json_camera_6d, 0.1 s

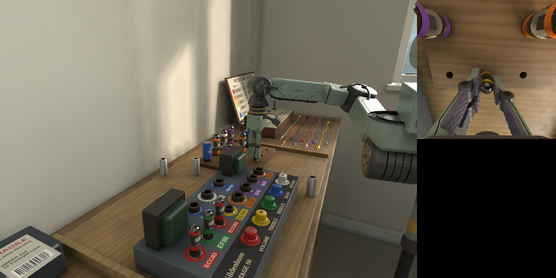R 178 48 982, 1 95 32, 47 -29 83, 19. Base. Camera 432, -1 -95 -32
{"arm": {"position": [0.178, 0.048, 0.982], "rotation": [-0.880, -0.144, 0.453, 0.475, -0.290, 0.831], "gripper": 0.019}, "base": [0.000, 0.000, 0.000]}

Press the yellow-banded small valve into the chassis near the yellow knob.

{"arm": {"position": [0.178, 0.044, 0.980], "rotation": [-0.880, -0.145, 0.452, 0.475, -0.290, 0.831], "gripper": 0.000}, "base": [0.000, 0.000, 0.000]}
